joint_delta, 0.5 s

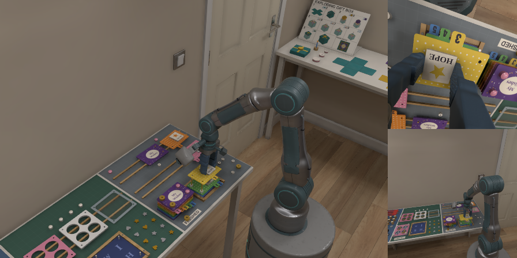R joints 14 7 128 7 44 2, 413 -72 896, 4 8 -100, 35 93 8, 49. Torso joints 58. Base. Camera 90 1227 2148, 22 -76 -61, -95 -31 4

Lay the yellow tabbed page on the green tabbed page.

R495505504505489501497 B500500500
